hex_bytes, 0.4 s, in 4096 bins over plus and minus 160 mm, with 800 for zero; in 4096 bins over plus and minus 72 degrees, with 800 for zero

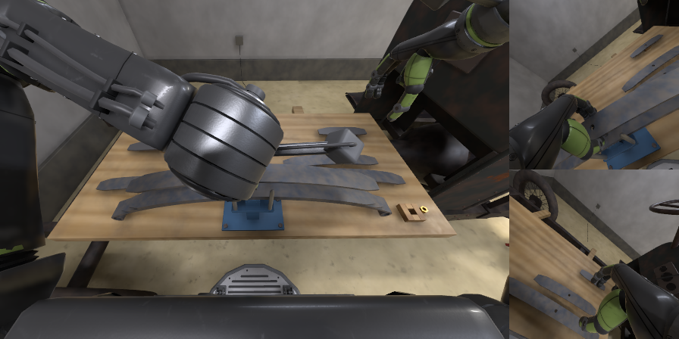R 260 187 318, 0 100 0, -2 0 100, 65, tips 15 7 124, 24 87 125, 6 87 125, -10 40 66, -22 39 59. L -4 277 201, 2 100 4, 2 4 -100, 27, tips 15 -25 124, 24 -69 125, 6 -64 125, -10 -43 56, -22 -41 51. Base. Head 0 52. Camera 467, 0 79 61, 100 0 0

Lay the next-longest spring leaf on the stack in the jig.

8008008008008008005378008008008008008008008008008008008008008008007FF7FF855800800800DF8800800800800800800800800800800800800800800800800800800800800
